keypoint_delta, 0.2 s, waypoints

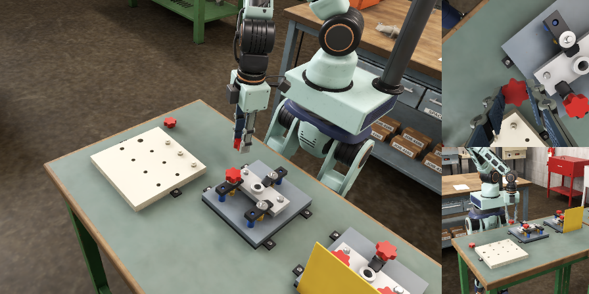R 92 565 699, -1 100 1, 33 1 -94, 34. Base. Camera 1543, 4 65 76, 100 -7 0

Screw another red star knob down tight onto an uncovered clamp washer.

R517492486486501479513500517 B500500500
